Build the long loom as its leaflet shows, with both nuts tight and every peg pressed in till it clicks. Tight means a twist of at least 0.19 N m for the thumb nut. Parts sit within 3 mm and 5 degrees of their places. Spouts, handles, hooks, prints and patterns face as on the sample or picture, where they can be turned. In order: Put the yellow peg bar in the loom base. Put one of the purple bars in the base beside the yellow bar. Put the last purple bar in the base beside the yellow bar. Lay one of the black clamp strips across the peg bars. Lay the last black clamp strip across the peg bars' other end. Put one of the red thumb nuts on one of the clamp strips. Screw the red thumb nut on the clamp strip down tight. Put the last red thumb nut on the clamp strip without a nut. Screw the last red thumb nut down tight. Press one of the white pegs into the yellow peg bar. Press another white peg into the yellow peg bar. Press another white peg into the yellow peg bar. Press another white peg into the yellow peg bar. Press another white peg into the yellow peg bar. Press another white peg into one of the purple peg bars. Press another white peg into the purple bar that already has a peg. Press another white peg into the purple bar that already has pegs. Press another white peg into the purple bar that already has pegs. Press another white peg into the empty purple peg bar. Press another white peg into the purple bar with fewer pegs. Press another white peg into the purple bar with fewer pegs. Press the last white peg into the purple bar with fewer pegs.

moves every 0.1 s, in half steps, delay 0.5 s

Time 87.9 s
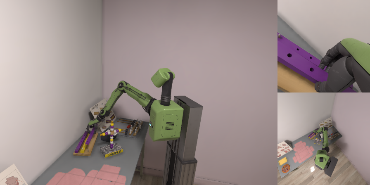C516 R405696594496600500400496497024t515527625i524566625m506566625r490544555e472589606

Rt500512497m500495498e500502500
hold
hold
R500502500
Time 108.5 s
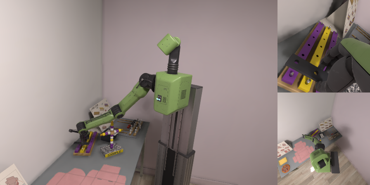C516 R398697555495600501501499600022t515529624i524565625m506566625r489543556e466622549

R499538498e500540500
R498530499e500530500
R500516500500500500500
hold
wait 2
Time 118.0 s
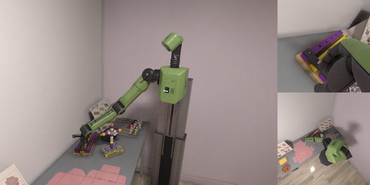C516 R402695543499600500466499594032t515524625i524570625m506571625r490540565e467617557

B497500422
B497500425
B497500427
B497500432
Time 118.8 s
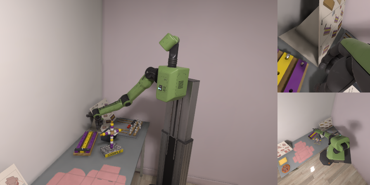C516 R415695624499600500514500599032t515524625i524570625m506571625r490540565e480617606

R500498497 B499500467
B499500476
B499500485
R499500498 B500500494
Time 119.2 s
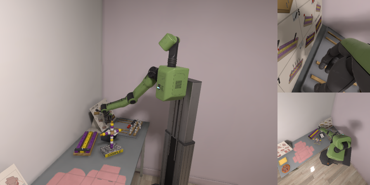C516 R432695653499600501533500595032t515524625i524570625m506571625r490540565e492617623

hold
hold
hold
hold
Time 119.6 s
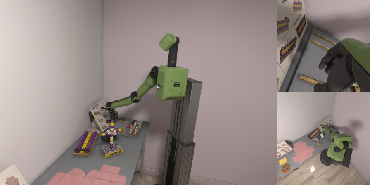C516 R443695668499600501542500591032t515524625i524570625m506571625r490540565e500617631

hold
R506506510501492501500
R514516525503482500500
R527526543504468502500
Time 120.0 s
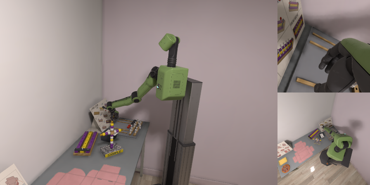C516 R444695669499600501544500590032t515524625i524570625m506571625r490540565e500617632

R535530557505456503500
R545532567508446503500
R552530568508440503500
R558524566507438502500
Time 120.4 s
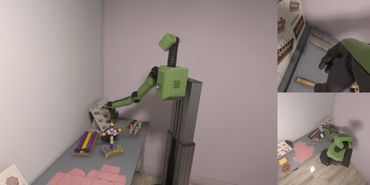C516 R444696670498600501541500591032t515524625i524570625m506571625r490540565e501617633

R561516563507438502500
R564506558504438502500
R567498555501438499500
R570488552500438497500
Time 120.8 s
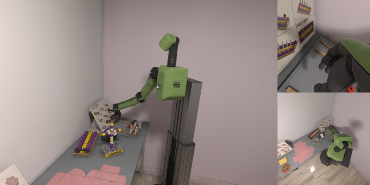C516 R451702682496600505511496599032t515524625i524570625m506571625r490540565e514619641

R572480548498440494500
R575472543496440493500
R575466540495440491500
R572462533494444490500
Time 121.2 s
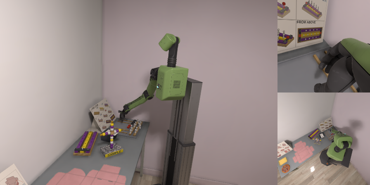C516 R465706696493600506464491593032t515524625i524570625m506571625r490540565e533613654

R564462527495452488500
R548470519496464493500
R533480511496478496500
R517488504497490497500
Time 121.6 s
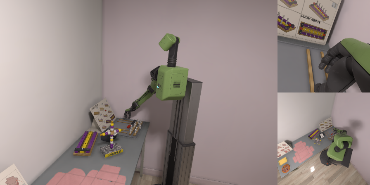C516 R481702707495600503426495567032t515524625i524570625m506571625r490540565e544600666

hold
hold
hold
hold
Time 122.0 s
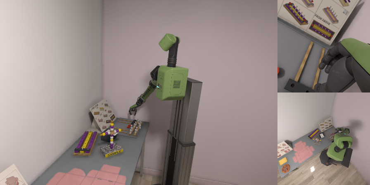C516 R495695713503600499407503536032t515524625i524570625m506571625r490540565e546590672

R500510500e500510500
R500524500e500524500
R500540500e501540499
R499550501e502552496
R499556501e502558493
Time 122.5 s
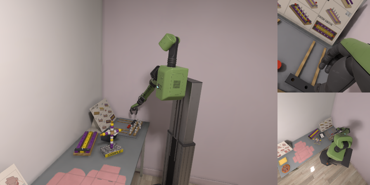C516 R497693714504600498405505531032t515524625i524570625m506571625r490540565e546588672

R497552500e502552496
R497546500e500544500
R499544501e500544500
R500540503e500538503
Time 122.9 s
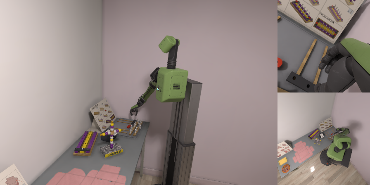C516 R497698713504600498405505531032t515524625i524570625m506571625r490540565e546593672

R499528501e497524505
hold
hold
hold
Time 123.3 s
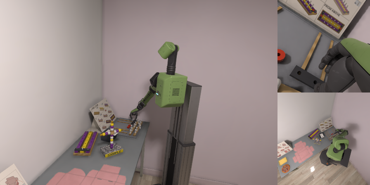C516 R497709713503600498405504532032t515524625i524570625m506571625r490540565e547605672

hold
hold
R498502494
R494504487
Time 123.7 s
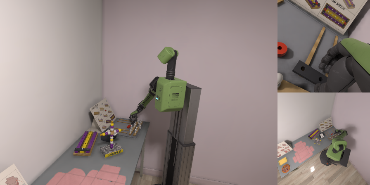C516 R497716714504600498405505531032t515524625i524570625m506571625r490540565e546611673

R492508485
R494512487501498501500
R499514493503498503500
R501514499501500504500
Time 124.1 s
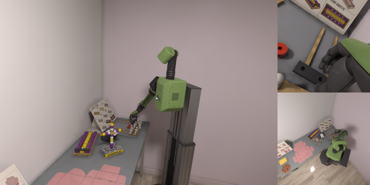C516 R497715713504600498405505531032t515524625i524570625m506571625r490540565e546610672

hold
hold
hold
Rt500506500i500495500m500496500
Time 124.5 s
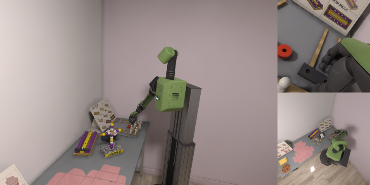C516 R496717711504600498405504531032t515524625i524570625m506571625r490540565e547612672

hold
R500500500i500494500m500496500
Rt500500499i500499500m500496500
Rm500495500
Rt500503499i500498499m501500500
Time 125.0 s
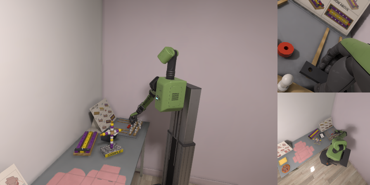C516 R496719711502600498405502531032t515524625i524570625m506571625r490540565e547614671

Rt500509499i500495499m500500499r500500499
Rt501513498i499494499m500498499r500500497
Rt501513497i499493499m500495498
Ri499493498r500500497
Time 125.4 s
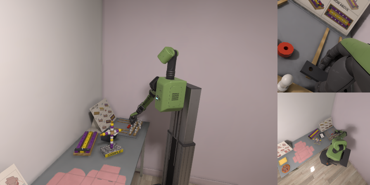C516 R496719711502600499405502531024t515527625i524566626m506566625r490540565e547614671

Rm500494498r500500497
hold
Rt502512497r500500497
R500496500
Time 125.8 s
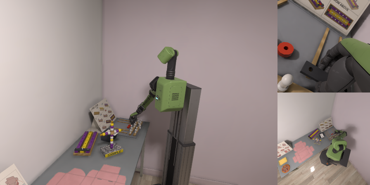C516 R496719711502600499405502531022t515529624i524566626m506566625r490540564e547614670

R500484500r500501497e500484500
R500468500e500468500
R500454497e500452503
R502444496r500501499e498444507
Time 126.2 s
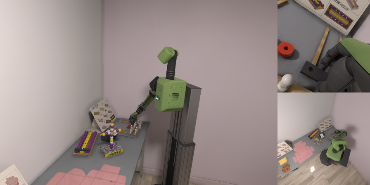C516 R496719711502600498405502531022t515529624i524565625m507566625r490540560e547614670

R501448499e498448504
R501454499e500456500
R501454499r500501499e500456500
R501456499e500456500
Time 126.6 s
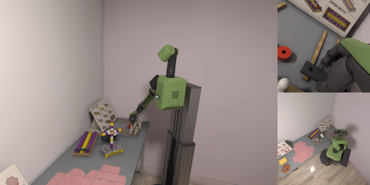C516 R496714711502600498405502531022t515529624i524565625m507566625r490541557e547611671

R501466499e503468495
R501480499e502484493
R500494497
hold
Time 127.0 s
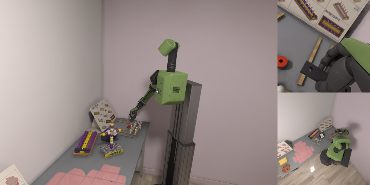C516 R495703711502600498405503531022t515529624i524565625m507566625r490542556e547599671

hold
hold
hold
B500500504
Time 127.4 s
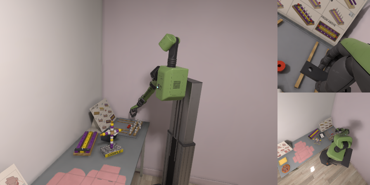C516 R496697711502600499405502531022t515529624i524565625m507566625r490543556e547592670

B500500516
B501500533
R496500498 B501500549
R495498497 B501500560
Rt503512497m499495498 B501500566
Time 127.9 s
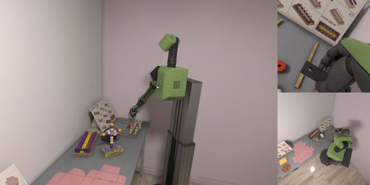C516 R496697711502600498405502531022t515529624i524565625m507566625r490543556e547593670

R499498498 B502500568
B502500566
B501500560
B501500550
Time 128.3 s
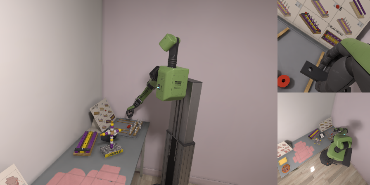C516 R482697703501600498403502522022t515529624i524565625m507566625r490543556e537593668

R503500501 B501500537
R503500503 B501500521
R503500503
R503500503
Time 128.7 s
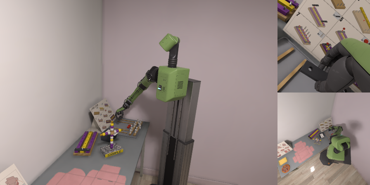C516 R454697681502600499400502502022t516529625i524565625m506565625r490543556e515592658

hold
hold
hold
R488500489500506500500
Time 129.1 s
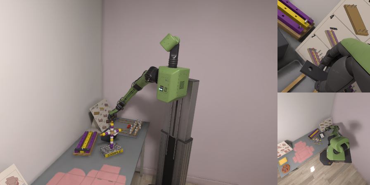C516 R440697666502600500401502490022t516529625i524565625m506565625r490543556e504592651

R472498478501516502500t500512497i499493498
R452492461503526503500
R439488446504536507500
R438484432506542511500
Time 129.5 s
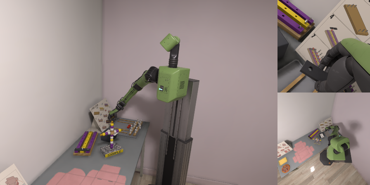C516 R441697667502600499400502490022t516529625i524565625m506565625r490543556e504593651

R444484424504544513500
R455484420505548515500
R460486416507550515500
R453486419506554513500
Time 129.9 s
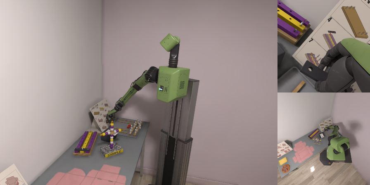C516 R435697662501600500400501502022t515529625i524565625m506565625r490543556e502592651

R440482425503560510500
R427478444502562506500
R419474463500562500500
R418468480497560497500
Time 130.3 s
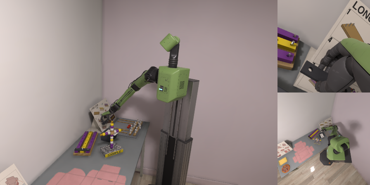C516 R422693646492600504407491535022t515529624i524565625m506565625r490543556e499594648

R423460497492558496500
R433450509488556495500
R447442513486554496500
R466444511485544499500
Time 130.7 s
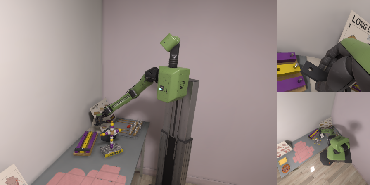C516 R409690631488599512431484571022t515529624i524565625m506565625r490543556e493610632

R480454509487532500500
R489472506492518502500
R497486503
R500496500
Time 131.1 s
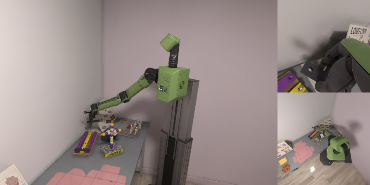C516 R393682629497600509469490595022t515529624i524565625m506565625r490543556e472610608

hold
hold
hold
R502500499500500500500
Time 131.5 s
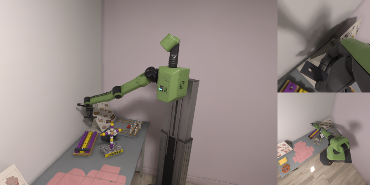C516 R387673630499600500494500600022t515529625i524565625m506565625r490543556e460598599

R502506499e500508500
R500520500e500520500
R500534500e500534500
R500544500e499540498
R498554501e499542498
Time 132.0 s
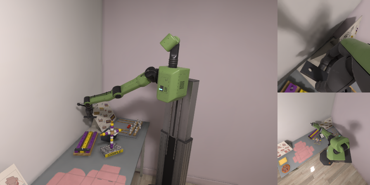C516 R387672630498600501494499600022t515529625i524565625m506565625r490543556e460598599

R498550501e499544498
R499546498e500544500
R499542498e500544500
R498542501e500542500
